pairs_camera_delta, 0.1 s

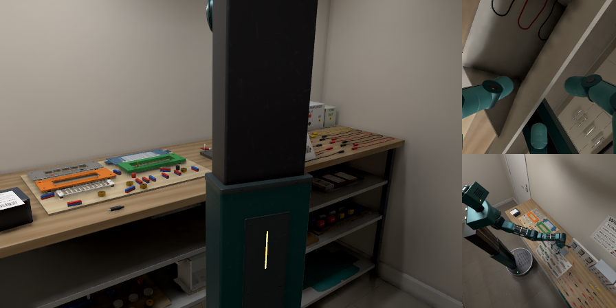R 126 -219 1568, 26 96 -7, 57 -21 -79, 60, tips 0 -38 152, 33 19 153, -33 19 152. Base. Camera 503, 2 -96 -29

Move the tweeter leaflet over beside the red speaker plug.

position x=+0 y=-1 z=+0 grip=-1 thumb thumb_x=+0 thumb_y=+2 thumb_z=+0 index index_x=-1 index_y=-1 index_z=+0 middle middle_x=+1 middle_y=+0 middle_z=+0 | base forward=+0 left=+0 turn_left=+0.0
